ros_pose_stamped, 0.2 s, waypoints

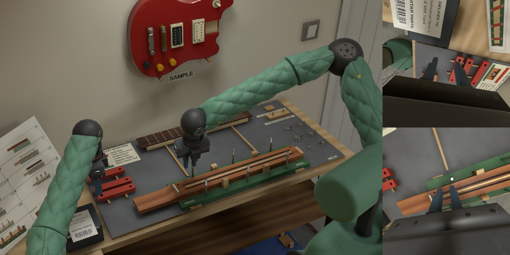R 658 184 124, 25 -3 -97, -12 -99 0, 18. L 676 507 133, 0 0 -100, 100 0 0, 40. Base. Camera -478 721 1150, 74 -35 -57, -44 -90 -1
right_pose: {position: {x: 0.6579, y: 0.1844, z: 0.1242}, orientation: {x: 0.990, y: -0.060, z: 0.125, w: 0.006}}
right_gripper: {position: 0.0183}
left_pose: {position: {x: 0.6761, y: 0.5070, z: 0.1329}, orientation: {x: -0.708, y: -0.706, z: 0.001, w: 0.000}}
left_gripper: {position: 0.0405}
base: {forward: 0.0000, left: 0.0000, turn_left: 0.000}

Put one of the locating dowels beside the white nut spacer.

right_pose: {position: {x: 0.6848, y: 0.1276, z: 0.1265}, orientation: {x: 0.988, y: -0.112, z: 0.108, w: 0.012}}
left_pose: {position: {x: 0.6762, y: 0.5072, z: 0.1327}, orientation: {x: -0.708, y: -0.706, z: 0.001, w: 0.001}}
base: {forward: -0.0001, left: 0.0000, turn_left: 0.000}
